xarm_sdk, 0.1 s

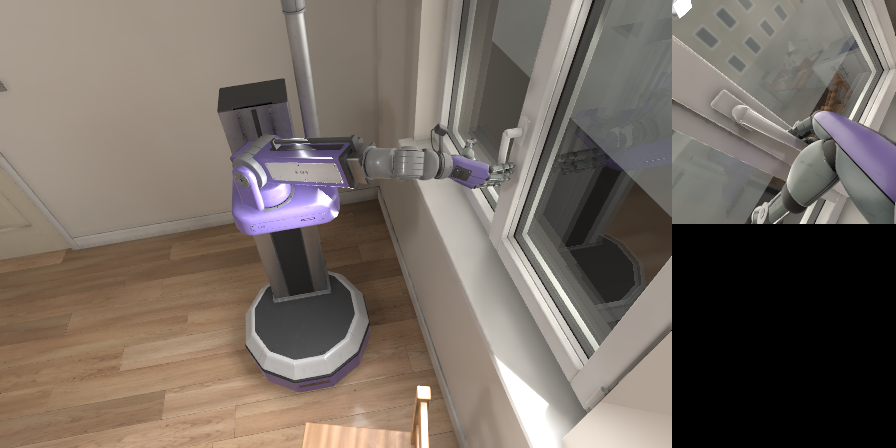R 319 590 1291, -63 76 -18, 78 58 -24, 93, tips 15 -10 122, 21 101 120, 4 105 123, -13 109 118, -28 102 98. Camera 1080 146 1944, -69 4 -72, 15 98 -9
arm.set_servo_cartesian([318.6, 590.4, 1291.0, -126.8, -72.4, 75.0])
arm.set_gripper_position(850)
arm.move_thumb(15.0, -9.9, 122.0)
arm.move_index(20.8, 100.6, 120.0)
arm.move_middle(4.2, 104.8, 122.7)
arm.move_ring(-12.7, 108.7, 118.3)
arm.move_little(-28.1, 101.7, 98.3)

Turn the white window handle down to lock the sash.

arm.set_servo_cartesian([304.1, 593.1, 1292.3, -116.1, -70.7, 66.4])
arm.set_gripper_position(849)
arm.move_thumb(14.8, -9.7, 122.0)
arm.move_index(20.8, 99.0, 120.0)
arm.move_middle(4.3, 104.6, 122.7)
arm.move_ring(-12.9, 80.7, 124.3)
arm.move_little(-28.4, 101.5, 98.4)
